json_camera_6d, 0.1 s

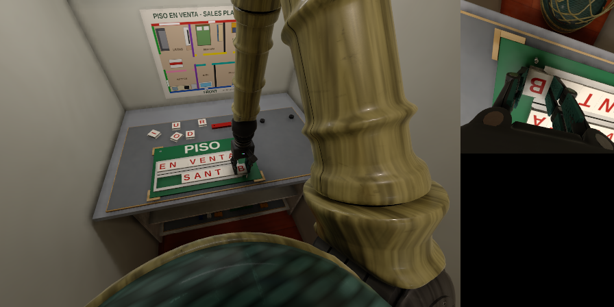R 47 58 766, 1 67 74, -98 16 -13, 44. Head -25 48. Camera 648, 0 -67 -74
{"arm": {"position": [0.047, 0.058, 0.766], "rotation": [0.208, 0.725, -0.657, -0.978, 0.159, -0.135], "gripper": 0.044}, "head": [-0.436, 0.839]}

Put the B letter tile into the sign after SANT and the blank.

{"arm": {"position": [0.024, 0.062, 0.763], "rotation": [0.209, 0.724, -0.657, -0.978, 0.159, -0.136], "gripper": 0.040}, "head": [-0.435, 0.838]}
